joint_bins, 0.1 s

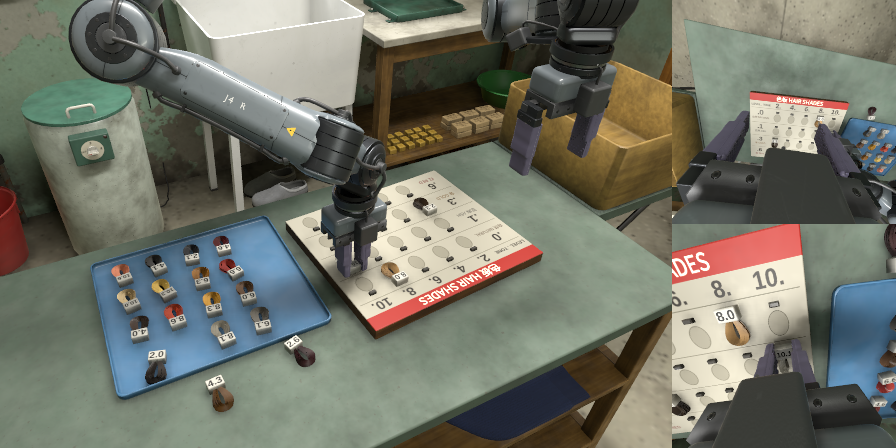R joints 17 36 -72 96 -50 -54 114, 235 -152 839, 0 0 -100, 7 -100 0, 23. L joints 4 0 -30 111 5 -115 26, 388 62 1082, 0 0 -100, 0 -100 0, 94. Torso joints 657. Base. Camera 821 -481 1461, -70 35 -62, 45 89 1

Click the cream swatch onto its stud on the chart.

128 128 128 128 128 128 128 103 128 128 128 128 128 128 128 255 128 128 128 128
